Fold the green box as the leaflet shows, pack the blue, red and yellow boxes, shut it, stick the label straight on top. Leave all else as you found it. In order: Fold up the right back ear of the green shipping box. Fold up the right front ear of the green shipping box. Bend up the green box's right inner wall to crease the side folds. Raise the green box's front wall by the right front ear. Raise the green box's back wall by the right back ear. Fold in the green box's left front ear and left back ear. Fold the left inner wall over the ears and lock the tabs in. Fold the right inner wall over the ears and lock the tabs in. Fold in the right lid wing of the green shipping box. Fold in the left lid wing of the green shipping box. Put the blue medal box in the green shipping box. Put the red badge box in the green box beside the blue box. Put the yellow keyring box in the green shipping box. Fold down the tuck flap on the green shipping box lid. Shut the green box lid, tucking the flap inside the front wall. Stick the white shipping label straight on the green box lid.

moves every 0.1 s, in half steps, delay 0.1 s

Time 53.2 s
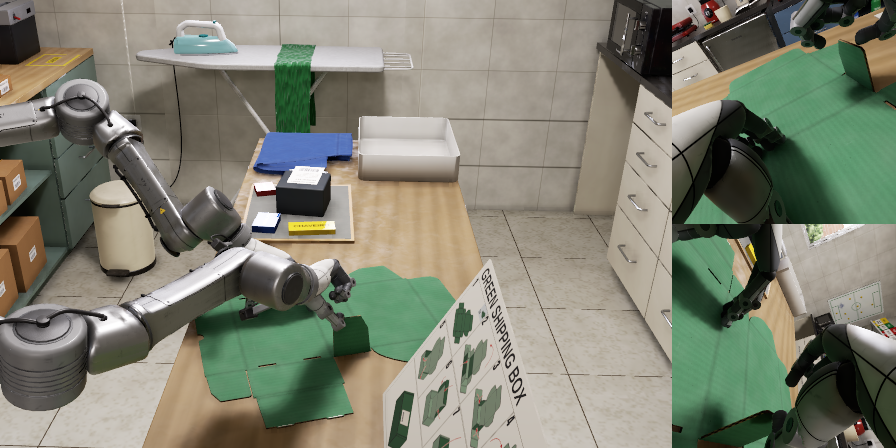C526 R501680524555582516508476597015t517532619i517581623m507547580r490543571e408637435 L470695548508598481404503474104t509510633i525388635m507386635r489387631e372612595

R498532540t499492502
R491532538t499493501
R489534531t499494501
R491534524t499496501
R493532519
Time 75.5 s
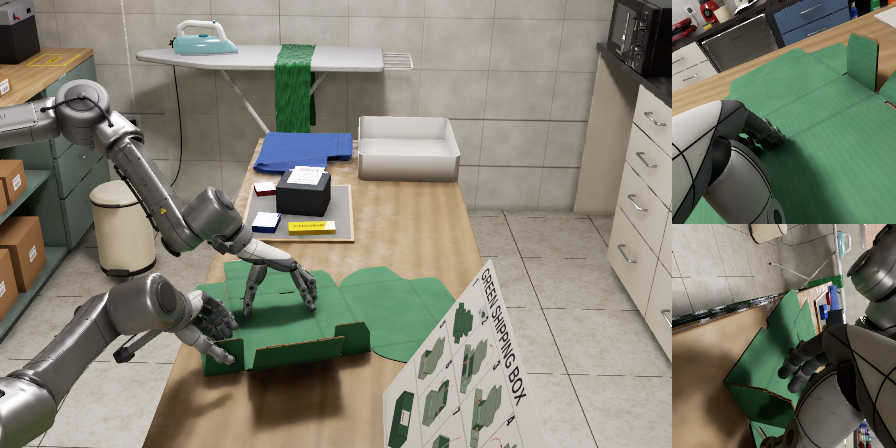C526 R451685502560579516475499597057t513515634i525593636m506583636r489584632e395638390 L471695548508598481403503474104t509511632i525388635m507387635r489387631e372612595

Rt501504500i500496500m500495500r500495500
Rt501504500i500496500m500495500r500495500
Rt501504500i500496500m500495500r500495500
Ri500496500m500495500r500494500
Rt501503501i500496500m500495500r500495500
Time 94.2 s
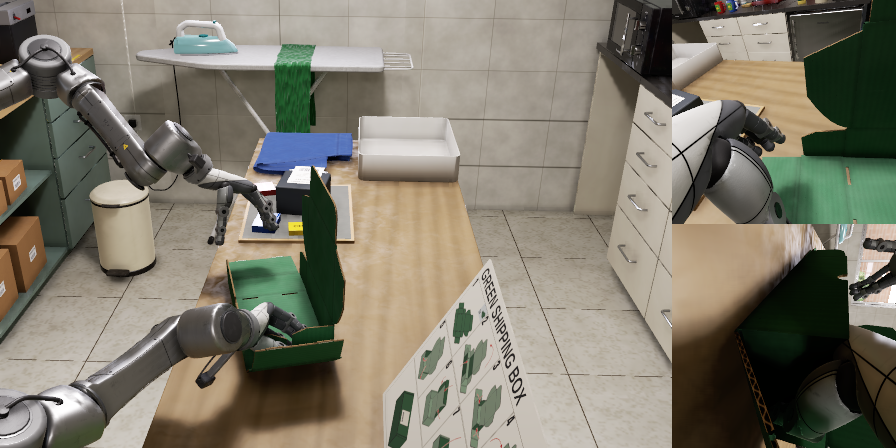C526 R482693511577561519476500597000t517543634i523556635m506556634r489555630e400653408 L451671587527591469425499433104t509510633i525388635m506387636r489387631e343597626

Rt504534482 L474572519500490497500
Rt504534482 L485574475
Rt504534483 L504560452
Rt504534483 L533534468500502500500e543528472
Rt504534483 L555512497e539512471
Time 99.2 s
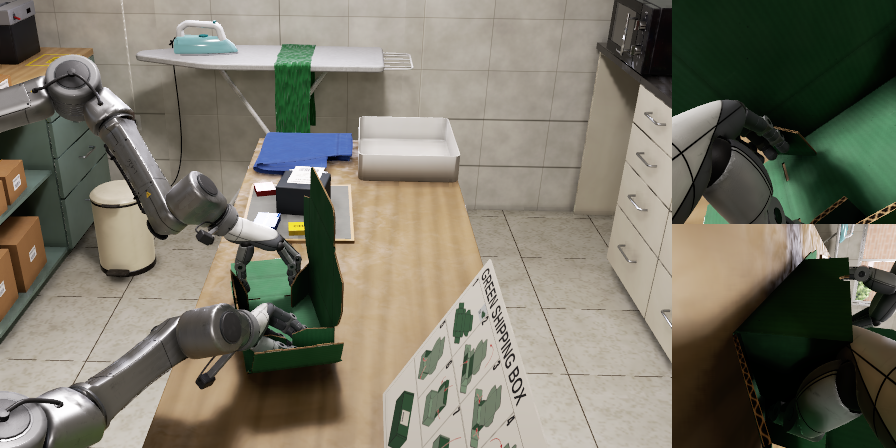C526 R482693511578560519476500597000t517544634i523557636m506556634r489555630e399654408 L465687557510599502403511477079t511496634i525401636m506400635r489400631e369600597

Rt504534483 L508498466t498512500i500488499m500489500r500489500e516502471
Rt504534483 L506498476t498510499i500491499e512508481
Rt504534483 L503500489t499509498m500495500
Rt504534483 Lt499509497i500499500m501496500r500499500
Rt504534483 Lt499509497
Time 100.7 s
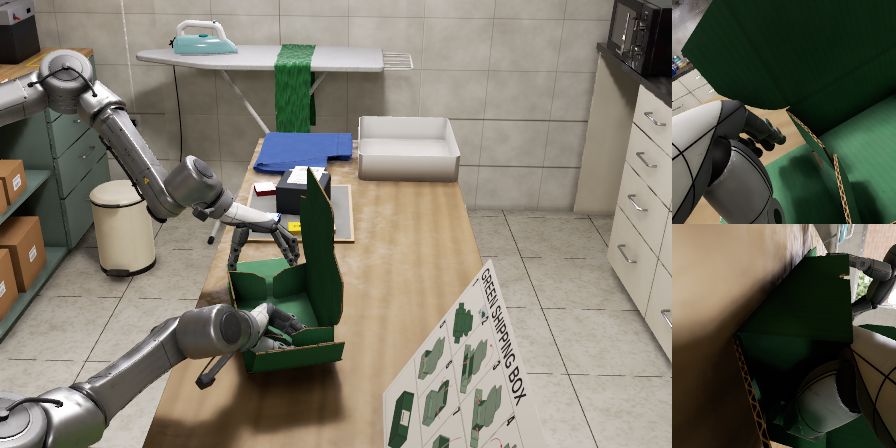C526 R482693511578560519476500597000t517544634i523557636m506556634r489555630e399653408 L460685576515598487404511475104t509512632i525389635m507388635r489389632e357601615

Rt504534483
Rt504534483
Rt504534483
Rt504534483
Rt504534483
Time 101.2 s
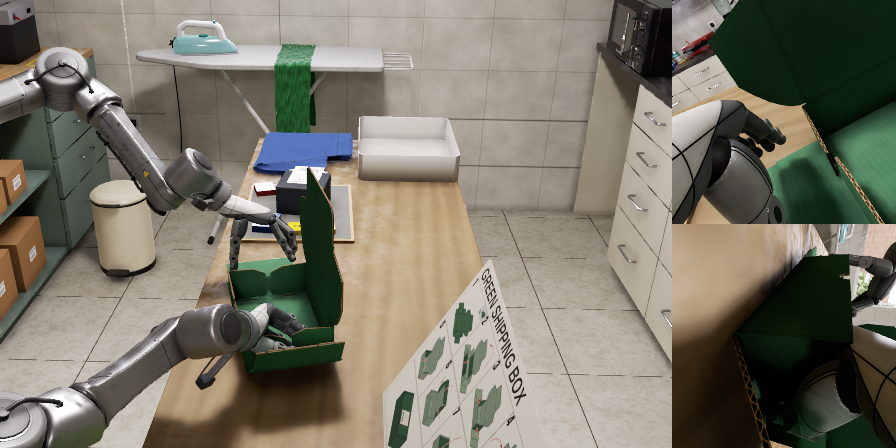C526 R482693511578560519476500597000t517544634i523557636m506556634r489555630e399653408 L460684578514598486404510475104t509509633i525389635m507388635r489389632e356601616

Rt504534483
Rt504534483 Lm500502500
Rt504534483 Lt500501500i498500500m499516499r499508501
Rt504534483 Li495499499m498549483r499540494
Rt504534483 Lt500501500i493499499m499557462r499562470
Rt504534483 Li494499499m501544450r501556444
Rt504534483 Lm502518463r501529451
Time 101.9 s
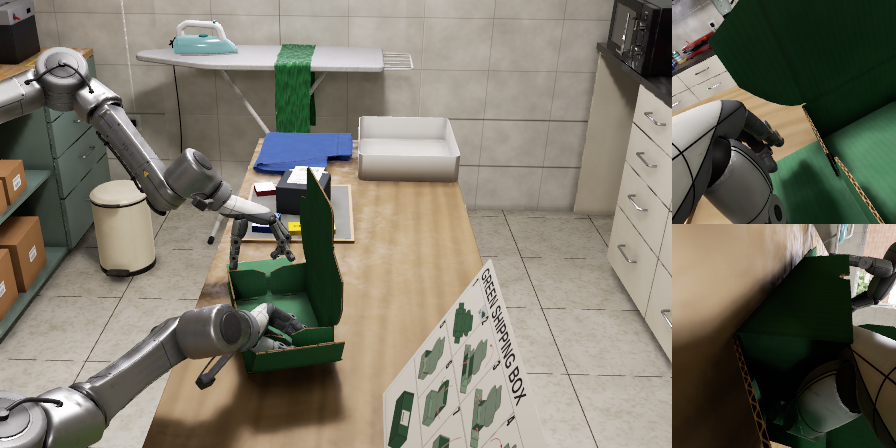C526 R482693511578560519476500597000t517544634i523557636m506556634r489555630e399653408 L460684577514598486404510475076t509510633i519391636m505443608r489442614e356601616

Rt504534483 Lr500506471
Rt504534483 Lm500501494r501501492
Rt504534483 Lm500500498r500499495
Rt504534483 L499498501503506497500t501494501i500502500
Rt504534483 L496496507507520493500t501491501i499505500
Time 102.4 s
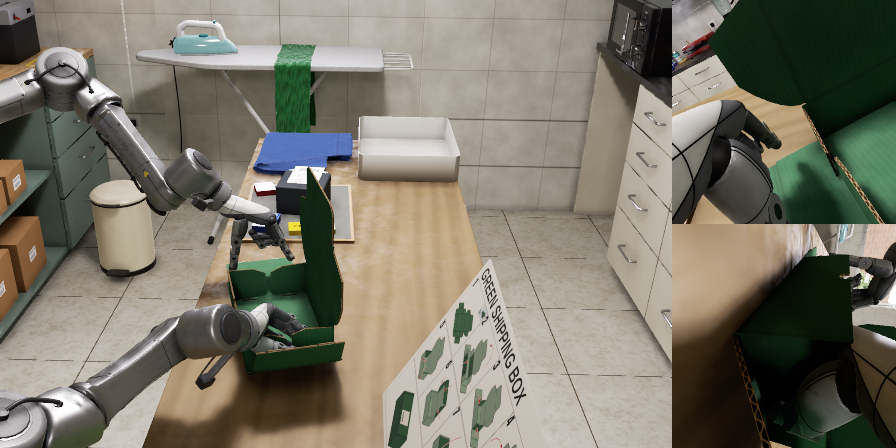C526 R482693511578560519476500597000t517544634i523557636m506556634r489555630e399653408 L460684577514598486404511475071t509510633i517391635m507453580r489457572e355601616

Rt504534483 L495494511511530491500t502489501i500508500
Rt504534483 L493492513512532490500t502490500i500505499
Rt504534483 L495492511512532490500t502490498
Rt504534483 L495494511513532493500t502491496i500504499
Rt504534483 L495494511513532493500t502491492i500507496
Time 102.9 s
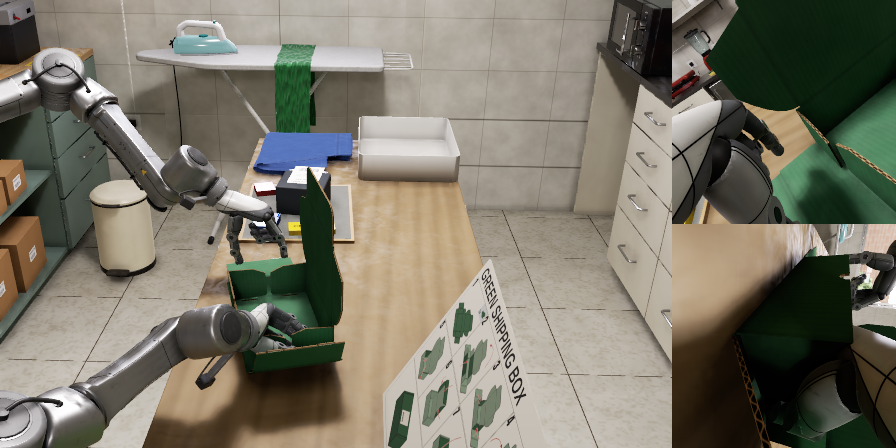C526 R482693511578560519476500597000t517544634i523557636m506556634r489555630e399653408 L459682581520598492402520503049t512493633i517402636m507453580r489457571e350602621

Rt504534483 L495494511511532491500t503491491i500510493
Rt504534483 L493494513512532490500t502491492i500510490
Rt504534483 L495492511512532490500t501496496i500510491
Rt504534483 L495492511511532491500i500504495
Rt504534483 L495494511511532491500t500500499i500503498
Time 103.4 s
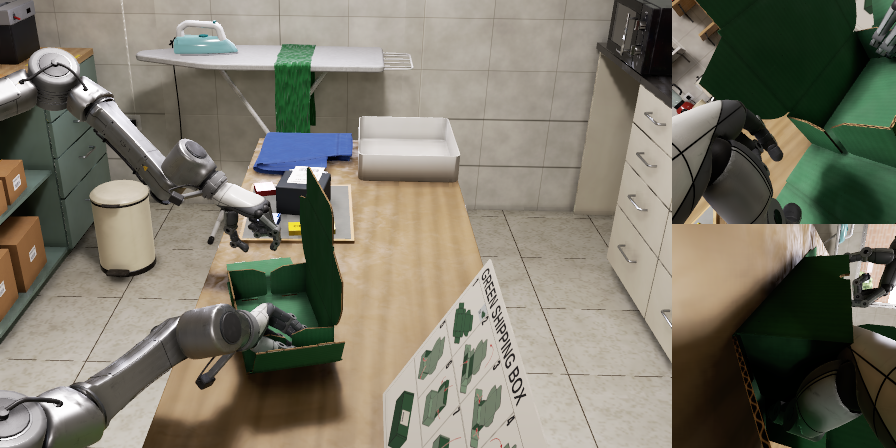C526 R482693511578560519476500597000t517544634i523557636m506556634r489555630e399653408 L457681584527596497410526534029t515481623i517418624m507453580r489457571e346603625

Rt504534483 L495494511512532490500
Rt504534483 L493494510512532490500t500498500
Rt504534483 L493494513513532493500t499500502i500503499
Rt504534483 L493496513513532493500t500494501i501507498m500500498r500500498
Rt504534483 L495496511511532491500t500501500i500501500m500501500r501500500
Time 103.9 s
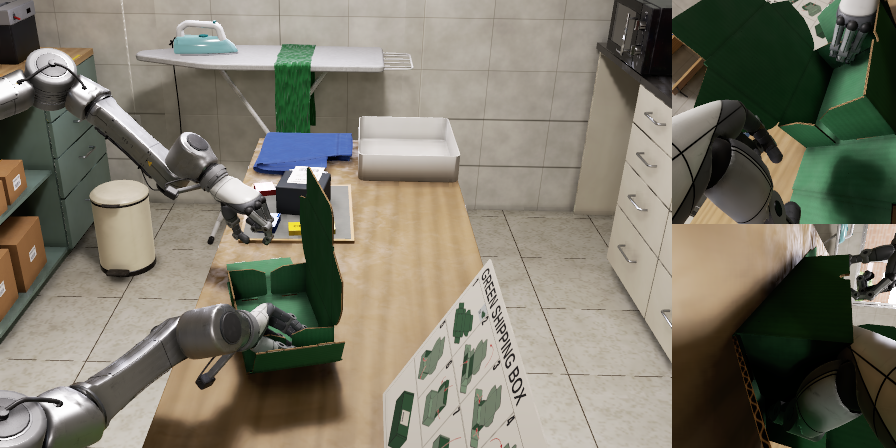C526 R482693511578560519476500597000t517544634i523557636m506556634r489555630e399653408 L456679588534594499427527562028t514481623i517421623m507453580r489457571e344604627

Rt504534483 L493500513511530491500t500497498i500502500m500500499r500500499
Rt504534483 L495500514512532490500t500501499i499496501m500500501r500500501
Rt504534483 L495502514514532491500
Rt504534482 L495508514513532493500r500500501
Rt504534483 L493516516513532493500
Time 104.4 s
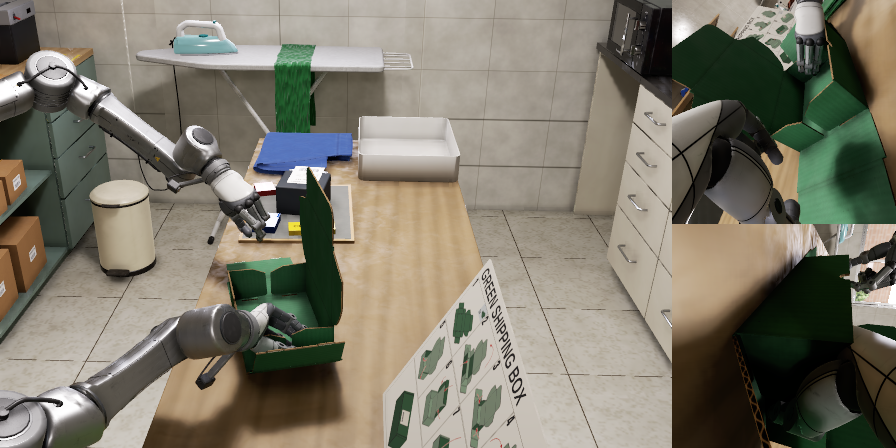C526 R482693511578560519476500597000t517544634i523557636m506556634r489555630e399653408 L454679592543590499451524584026t515479622i517420623m507453580r489457571e344606627

Rt504534483 L493536519510526493500
Rt504534483 L495566520506516494500
Rt504534483 L496568516
Rt504534483 L499538507
Rt504534483 L500508500501500501500
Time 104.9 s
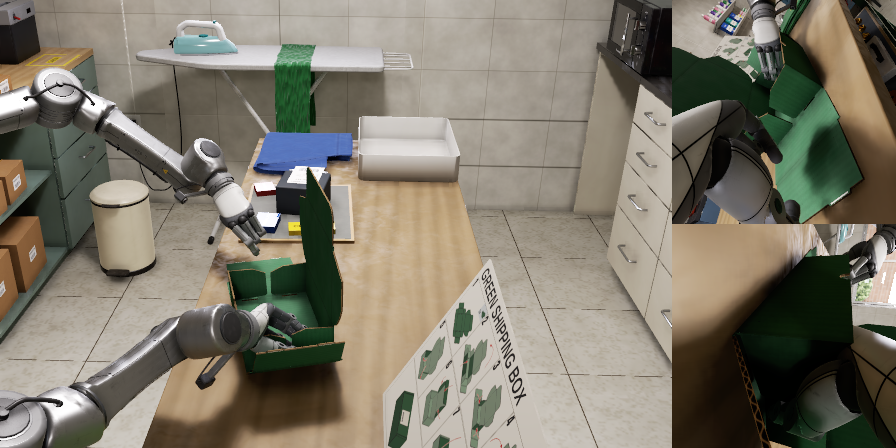C526 R482693512578560519476500597000t517544634i523557636m506556634r489555630e399653408 L453691596547588496467521592026t515479622i517420623m507453580r489457571e345616628

Rt504534483
Rt504534483 L500498497
Rt504534483 L500506497
Rt504534483 L500520497
Rt504534483 L501526496
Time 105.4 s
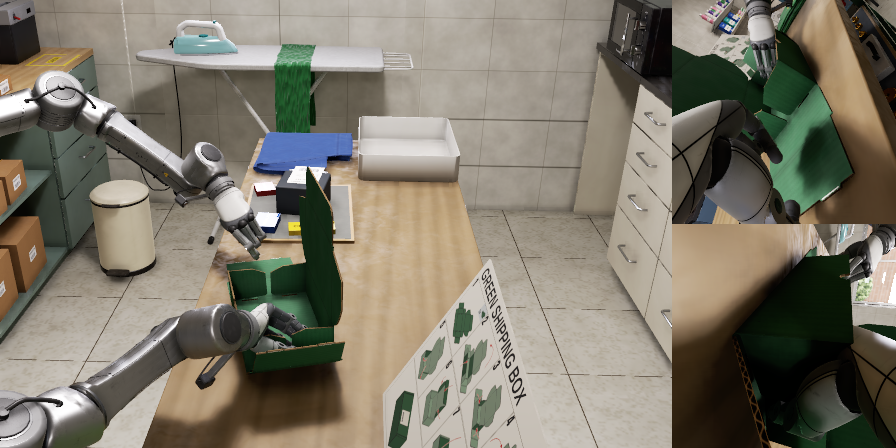C526 R482693511578560519476500597000t517544634i523557636m506556634r489555630e399653408 L453692596546589497467521592026t515479622i517420623m507453580r489457571e346617628

Rt504534483 L503524494
Rt504534483 L503516489
Rt504534483 L504508484
Rt504534483 L505502480
Rt504534482 L505502477
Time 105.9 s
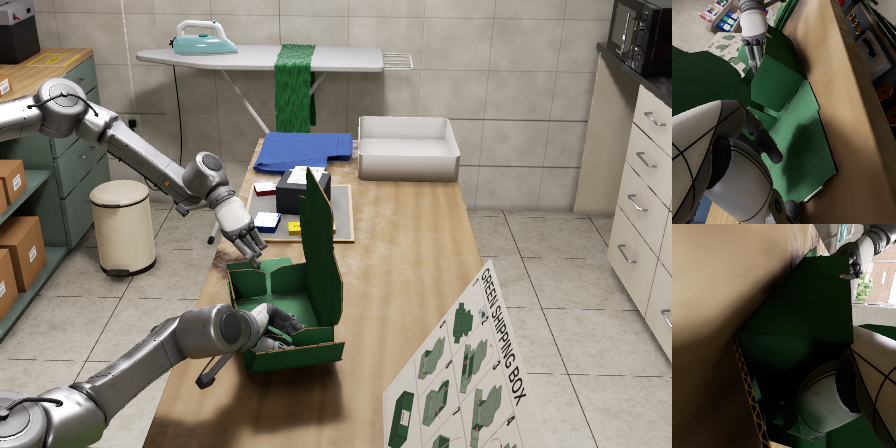C526 R482693511578560519476500597000t517544634i523557636m506556634r489555630e399653408 L454696594546589497466520592028t515481622i517420623m507453580r489457571e347620627

Rt504534482 L505502480
Rt504534483 L504504484t501494500
Rt504534483 L500500489496500499500t502491500
Rt504534483 L496494490490500496500t502489500
Rt504534483 L496486490486502495500t502486499
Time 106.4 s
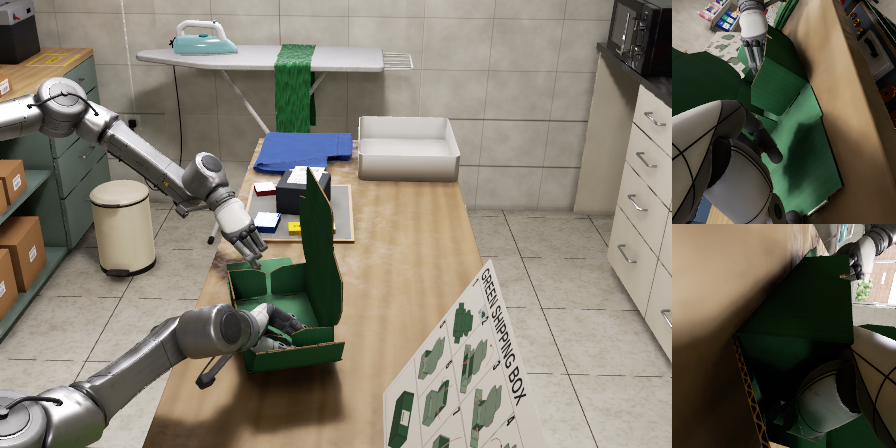C526 R482693512578560519476500597000t517544634i523557636m506556634r489555630e399653408 L454696593547588497466521592034t513487623i517420623m507453580r489457571e346620627

Rt504534483 L497478492486502495500t502487499
Rt504534482 L498474490486500495500t503486498
Rt504534482 L500472486487500496500t503485497
Rt504534482 L502472483491500497500t503485497
Rt504534482 L505472477t503485497
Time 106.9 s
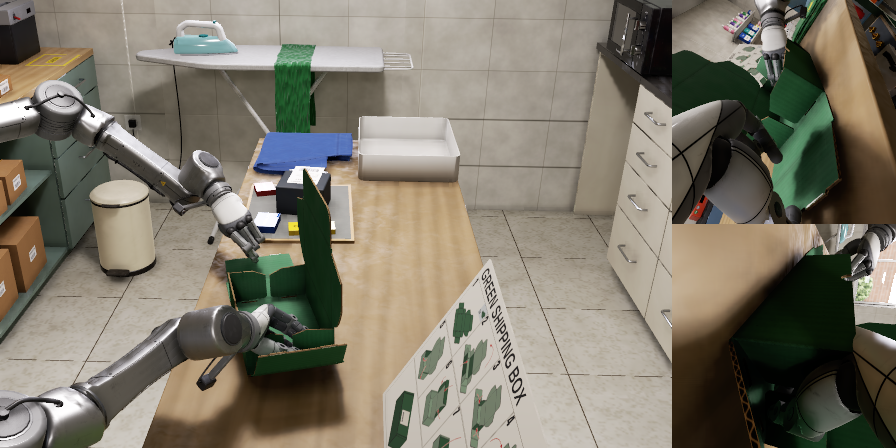C526 R483693511578560519476500597000t517544634i523558636m506556634r489554630e399653407 L453690592550586487467532589030t514483623i517420623m507453580r489457571e343621630

Rt504533482 L506476473t503485497
Rt504533482 L506478467t503484498
Rt504533483 L508480463497502500500
Rt504533483 L507486460
Rt504533483 L506494464
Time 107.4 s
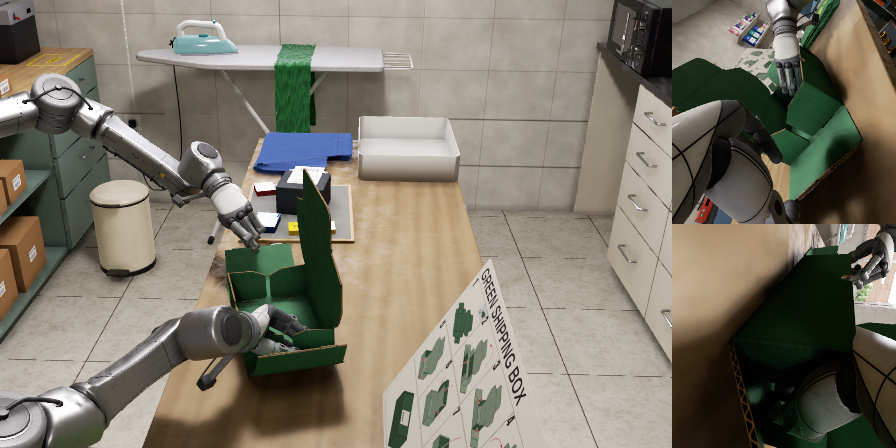C526 R483693511578560519476500597000t517544634i523558636m506556634r489554630e399653408 L454683587550585486468533589023t515476621i517420623m507453580r489457571e344618629

Rt504533483 Lt501495500
Rt504533483 Lt500499500
Rt504533483 Lt500502501
Rt504533483 Lt499503501
Rt504533483 Lt499504501
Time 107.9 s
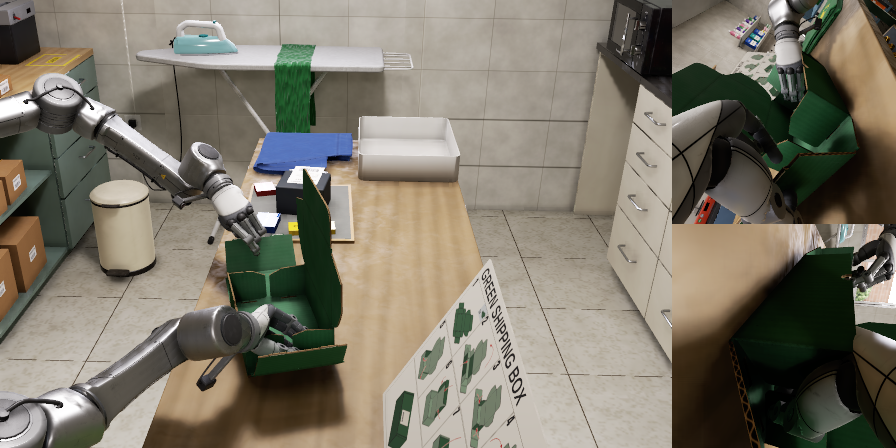C526 R483693511578560519476500597000t517544634i523558636m506556634r489554630e399654407 L455683583550585485468534588018t516471621i517420623m507453580r489457571e345618629

Rt504533483 Lt499504501
Rt504533483 Lt499504500
Rt504533483 Lt499503500
Rt504533483 Lt500503500
Rt504533483
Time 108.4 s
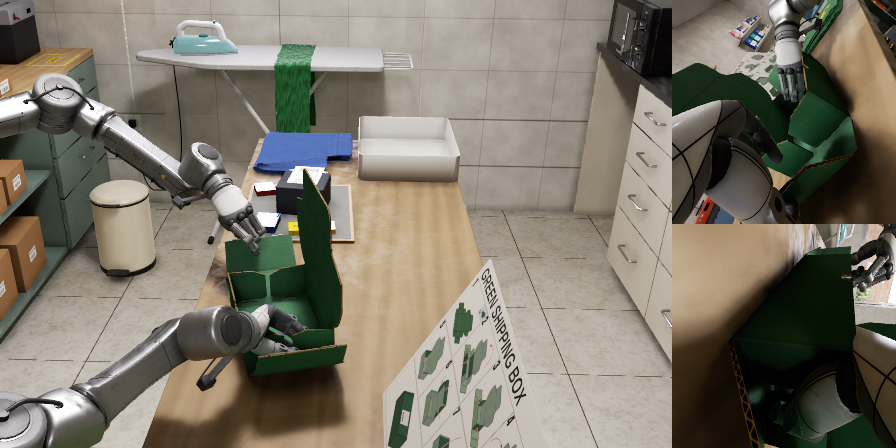C526 R483693511578560519476500597000t517544634i523558636m506556634r489554630e399654408 L455683583550585485468534588026t515478622i517420623m507453580r489457571e344618629

Rt504533483
Rt504533483
Rt504533483 Li500501500
Rt504533483 L501502499i500504500
Rt504533483 L501504501i500505500
Rt504533483 L503506503i500505500
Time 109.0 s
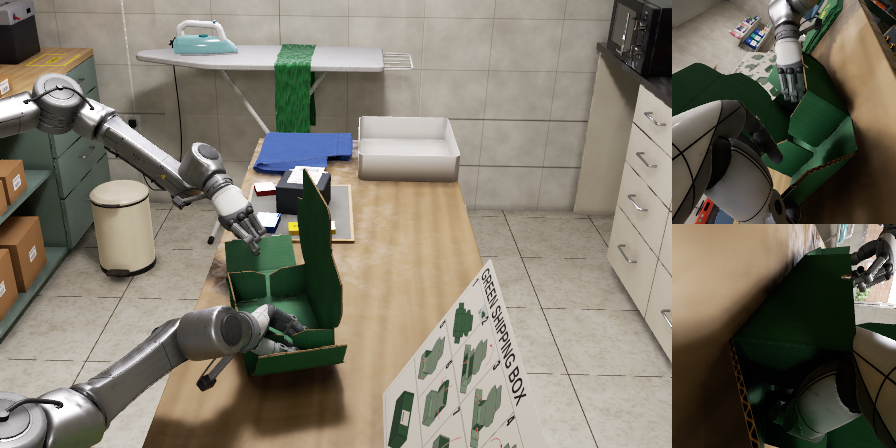C526 R483693511578560519476500597000t517544634i523558636m506556634r489554630e399654408 L455684583550585485468534588026t515480622i517422623m507453580r489457571e345618628

Rt504533483 L503506503i501505500
Rt504533483 L501506501i501505500
Rt504533483 L501506501500498500500i500505500
Rt504533483 L503506503i500505500
Rt504533483 L503506503i500505500
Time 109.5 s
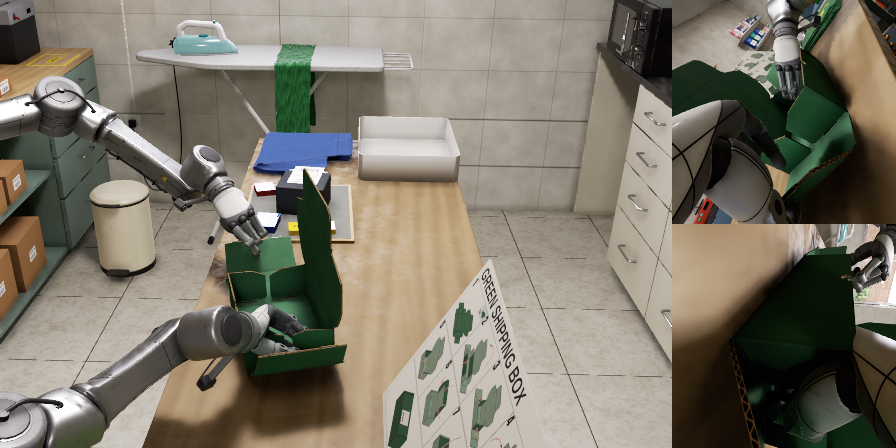C526 R483693511578560519476500597000t517544634i523558636m506556634r489554630e399654408 L456685584550585485467534588023t515481622i518430624m507453580r489457571e345620628

Rt504533483 L503506503i501505500
Rt504533483 L501508501i501505500
Rt504533483 L501508501i501505500
Rt504533483 L501506501i500505500
Rt504533483 Li500505500
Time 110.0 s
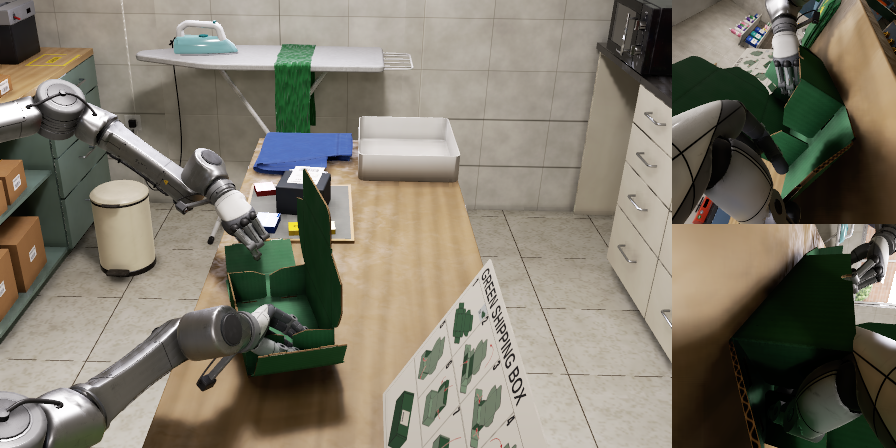C526 R483693511578560519476500597000t517544634i523558636m506556634r489554630e399654408 L456687585550585486467534588019t515480622i519437624m507453580r489457571e346621628

Rt504533483 Li500505500
Rt504533483 Li501505500
Rt504533483 Lt500498500i500501500
Rt504533483 Lt501490499i502507496m500500499r500500499
Rt504533483 Lt502481496i503514491m500500497r500500497
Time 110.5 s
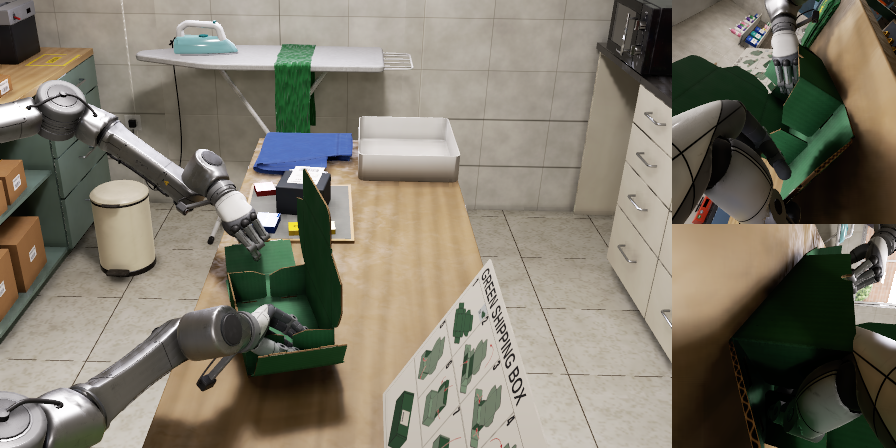C526 R483693511578560519476500597000t517544634i523558636m506556634r489554630e399654408 L457687585550585486467534588016t515480622i520442624m507453580r489457571e346621628

Rt504533483 L501494499503498500500t502474492i504520485m500500496
Rt504533483 L501486496504498501500t501480494i503514490r500500497
Rt504533483 L501476493509500503500t502478493i504517490m500500497r500500497
Rt504533483 L501472490511500505500t501479494m500500497r500500497
Rt504533483 L504466482516500507500t502479493i504518489m500500497r500500497
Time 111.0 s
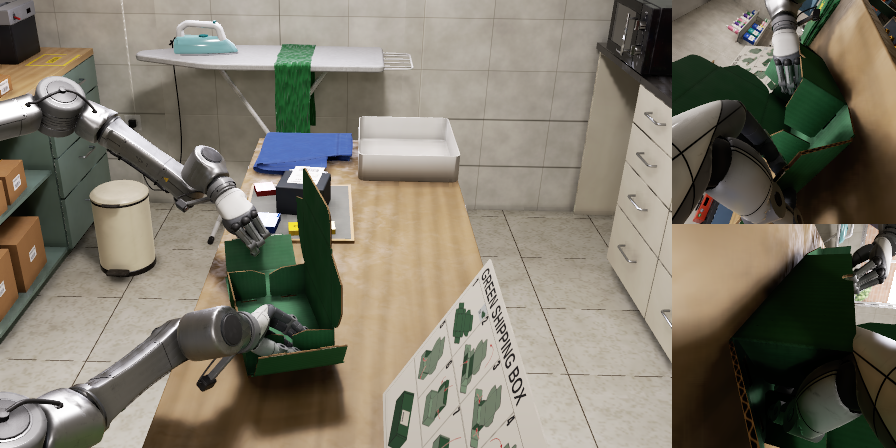C526 R483693511578560519476500597000t517544634i523558636m506556634r489554630e399654407 L457684584550586489466530589000t517467621i521452619m507453575r489457567e347616627

Rt504533483 L506462476520500508500t502478492i504518487m500500497r500499497
Rt504533483 L509458464524500509500t502477491i504518486m500500497r500499497
Rt504533483 L512460459526500511500t502477491m500500497r500499497
Rt504533483 L513462452526500511500t502478491m500500497
Rt504533483 L514466447524500509500t501478491i504517485m500499497r500499498
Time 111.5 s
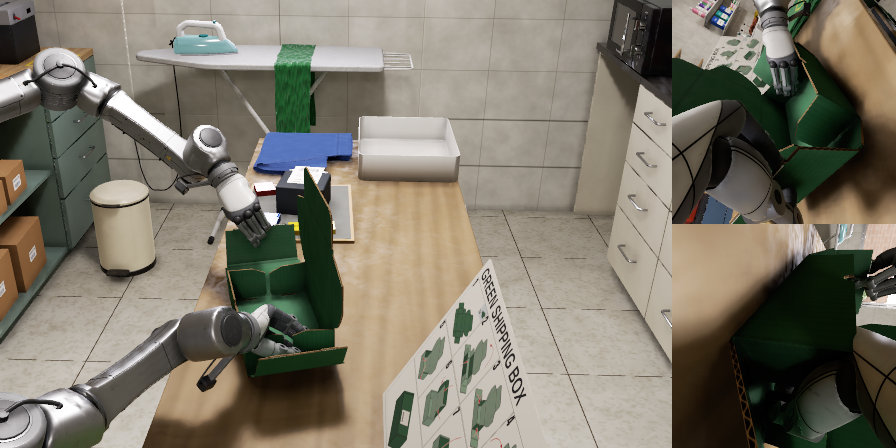C526 R483693511578560519476500597000t517544634i523558636m506555634r489554630e399654407 L459675577543590506465510593000t517467622i521453620m507453570r489455562e354596615

Rt504533483 L516470443516500507500t501478491
Rt504533483 L515476440t501478492m500499499r500498499
Rt504533483 L514486442t501479492
Rt504533483 L514492447t501479492
Rt504533483 L508496466t501479492i504517485
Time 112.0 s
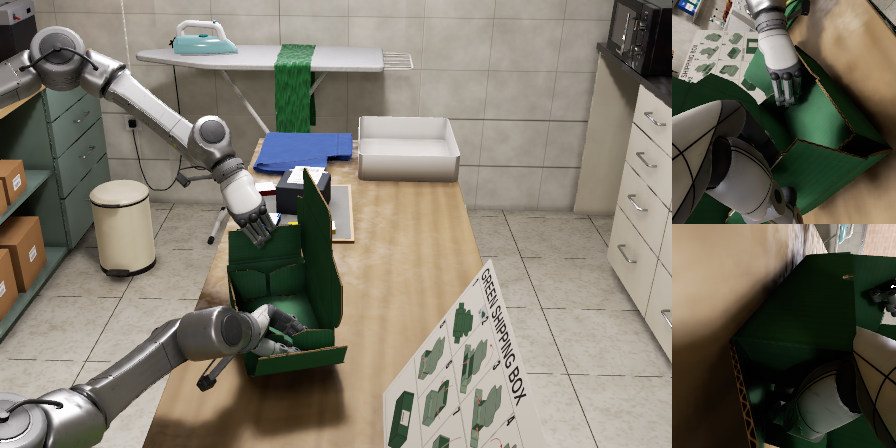C526 R483693511578560519476500597000t517544634i523558636m506555634r489554630e399654408 L463669562540591515465500594000t517467621i521453620m507451568r489453560e361587602

Rt504533483 Lt501479492
Rt504533483 L500498497500500500500t501479492
Rt504533483 Lt501479492
Rt504533483 Lt501479492
Rt504533483 Lt501486495i503512490
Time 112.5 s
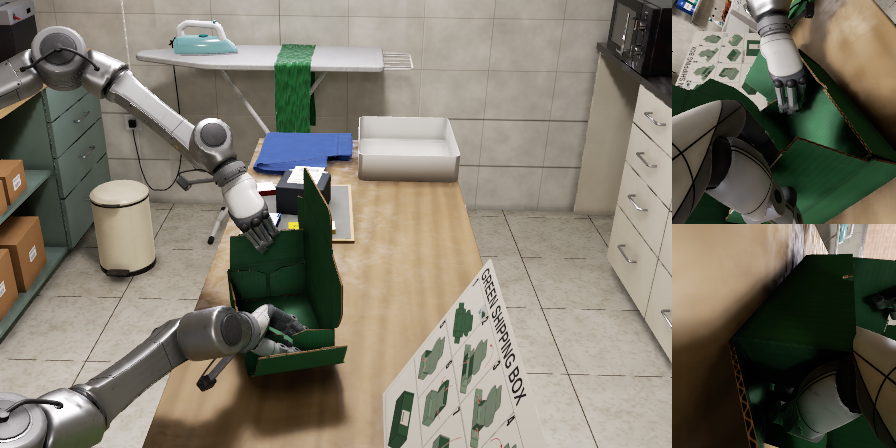C526 R483693511578560519476500597000t517544634i523558636m506555634r489554630e399654407 L463669559539591515465500594000t517467621i521453620m507451568r489453560e362587601

Rt504533483 L500496500t500497499i500503498
Rt504533483 L497492506t500501500i500499500
Rt504533483 L493490519
Rt504533483 L490492537t500501500i499499500
Rt504533483 L484498551t500501500
Rt504533483 L483500558499500499500t499504500i499497501
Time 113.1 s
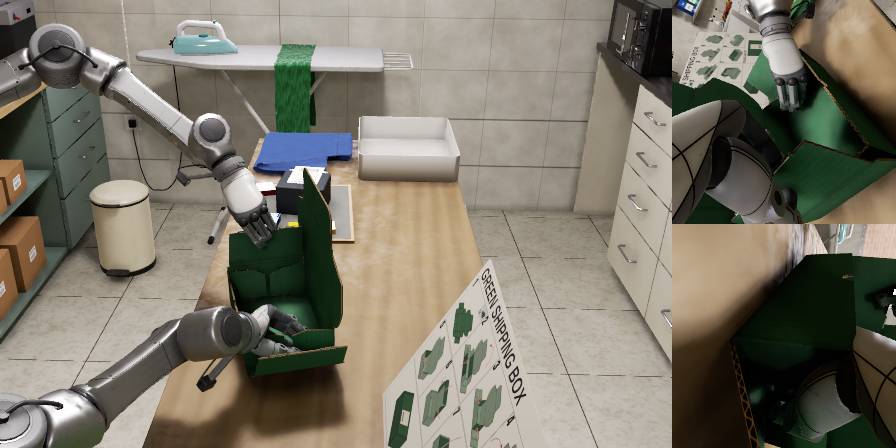C526 R483693511578560519476500597000t517544634i523558636m506556634r489554630e399654408 L462667564540591515465500594001t517469622i521451621m507452568r489453560e359586605

Rt504533483 L483500558491500497500t498508500i498489502m500500502r500502504
Rt504533483 L486494556484500493500t498511500i497481502m500501508r500503507
Rt504533483 L487486548477500492500t498511503i497479501m500500506r500503507
Rt504533483 L484480546476500491500t498511506i498480501m500500503r500501506
Rt504533483 L479482551476500491500t498508506i498486500m500502504r500500504
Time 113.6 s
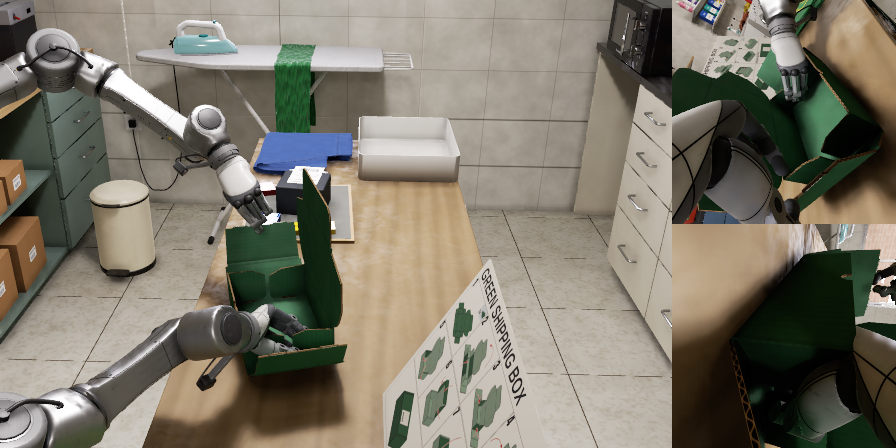C526 R483693511578560519476500597000t517544634i523558636m506556634r489554630e399654408 L458665578544590503465514593024t514481623i518431623m507452574r489456567e349594620

Rt504533483 L476490552480500492500t499505503i499492500m500501505r500500503
Rt504533483 L484496532t500501500m499500505
Rt504533483 L495498509496500499500t501498498r500500501
Rt504533483 L501498496t501497498
Rt504533483 Lt501497498m500500501
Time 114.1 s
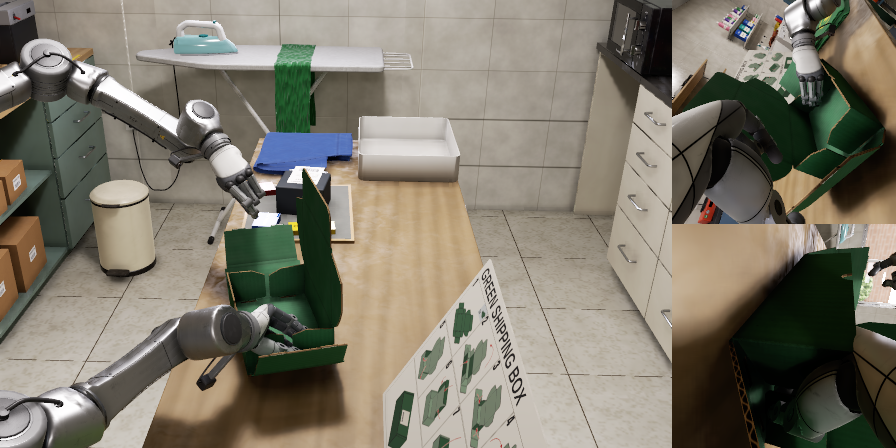C526 R483693511578560519476500597000t517544634i523558636m506556634r489554630e399654408 L455663586548587493466526590034t513486627i517420623m506453580r489456571e343599627

Rt504533483 Lt501497497
Rt504533483
Rt504533483 L500500497t501498497
Rt504533483 Lt501498498
Rt504533483 Lt501497499
Rt504533483
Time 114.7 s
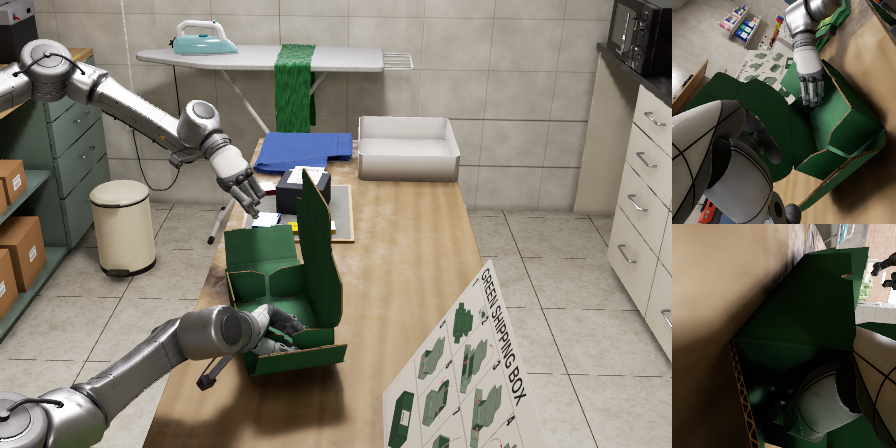C526 R483693511578560519476500597000t517544634i523558636m506556634r489554630e399654408 L455663586548587493466526590028t515480622i517420623m506453580r489456571e343599627

Rt504533483
Rt504533483
Rt504533483 Lt500501502i500497503m500500502
Rt504533483 Lt498507507i501489509m499498516r500502508
Rt504533483 Lt496518512i504478512m499483539r499496533
Rt504533483 Lt495525509i505477509m500449550r498463557
Rt504533483 Lt496522504i506484504m501445537r498432550
